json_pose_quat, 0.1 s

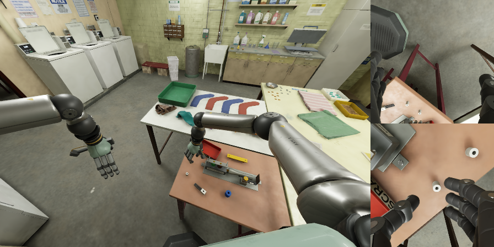R 562 -138 944, -2 6 -100, -35 93 6, 35, tips 0 -27 145, 23 25 147, 0 26 147, -23 25 147. L 497 285 1132, 1 -1 -100, 97 26 1, 126, tips 0 76 145, 23 -74 147, 0 -74 147, -23 -74 147. Base. Camera 139 -12 1656, 72 -12 -69, -16 -99 0
{"right": {"position": [0.562, -0.138, 0.944], "rotation": [0.004, 0.180, -0.983, -0.029], "gripper": 0.035, "thumb": [0.000, -0.027, 0.145], "index": [0.023, 0.025, 0.147], "middle": [0.000, 0.026, 0.147], "ring": [-0.023, 0.025, 0.147]}, "left": {"position": [0.497, 0.285, 1.132], "rotation": [0.005, 0.610, 0.793, 0.000], "gripper": 0.126, "thumb": [0.000, 0.076, 0.145], "index": [0.023, -0.074, 0.147], "middle": [0.000, -0.074, 0.147], "ring": [-0.023, -0.074, 0.147]}, "base": [0.000, 0.000, 0.000]}

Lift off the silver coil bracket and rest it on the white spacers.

{"right": {"position": [0.551, -0.161, 0.986], "rotation": [0.007, 0.238, -0.971, -0.029], "gripper": 0.037, "index": [0.023, 0.026, 0.147], "ring": [-0.023, 0.026, 0.147]}, "left": {"position": [0.497, 0.284, 1.132], "rotation": [0.005, 0.610, 0.793, 0.001]}}
